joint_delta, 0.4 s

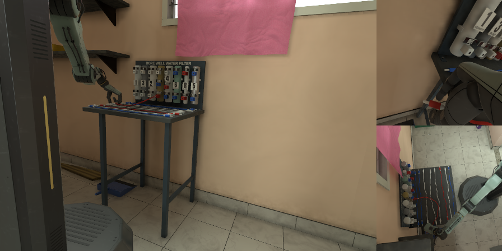R joints -29 48 51 -35 -82 83, 792 266 710, 14 11 -98, 63 -78 0, 11, tips 20 35 148, 21 78 150, 8 52 89, -14 48 80. Torso joints 449. Base. Camera -565 -648 887, 95 23 -20, 24 -97 5

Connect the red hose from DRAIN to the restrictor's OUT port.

R500499502500500500494t500504500i500496500m500500500r500500500 B500500500
